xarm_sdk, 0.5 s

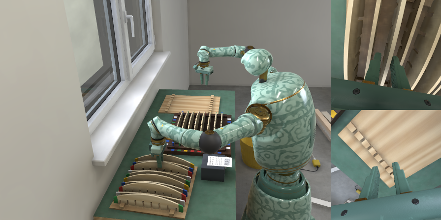R 589 -347 181, 0 0 -100, 98 -18 0, 25. L 526 454 77, -1 1 -100, -21 98 1, 19. Base. Camera -97 1543 1001, 42 -79 -45, -90 -44 -6
right.set_servo_cartesian([588.9, -346.8, 181.2, -179.8, -0.2, 79.4])
right.set_gripper_position(192)
left.set_servo_cartesian([525.9, 454.1, 77.1, 179.3, -0.6, -167.9])
left.set_gripper_position(146)
base.move(0.0, 0.0, 0.0)

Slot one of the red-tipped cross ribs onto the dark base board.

right.set_servo_cartesian([589.0, -346.9, 180.8, -179.7, -0.2, 79.4])
left.set_servo_cartesian([526.5, 453.6, 87.5, 179.3, -0.6, -167.9])
left.set_gripper_position(0)
base.move(0.0, 0.1, 0.0)
